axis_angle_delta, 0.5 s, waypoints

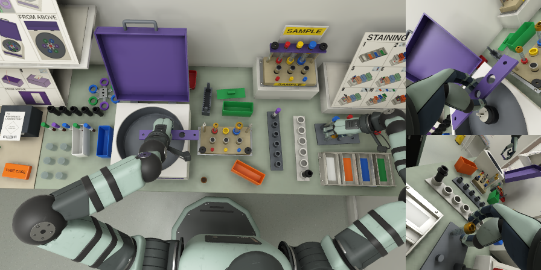R 487 -397 86, -1 0 -100, 7 100 0, 31, tips 12 17 105, 20 61 105, 5 61 105, -8 34 55. L 438 200 203, -1 -1 -100, -100 -2 1, 27, tips 12 -18 105, 19 -58 105, 5 -58 106, -8 -36 46. Base. Camera 228 81 1036, 25 1 -97, 4 -100 0

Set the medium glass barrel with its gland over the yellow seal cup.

right position: 0.0 0.0 -1.4; gripper: 3.1; thumb: 0.0 -0.1 0.0; index: 0.0 0.0 0.0; middle: 0.0 0.0 0.0; ring: 0.0 0.0 0.0
left position: 0.0 0.0 0.0; gripper: 1.2; thumb: 0.1 -1.8 -0.4; index: -0.1 0.8 -0.2; middle: 0.0 0.8 -0.3; ring: 0.0 0.0 0.0
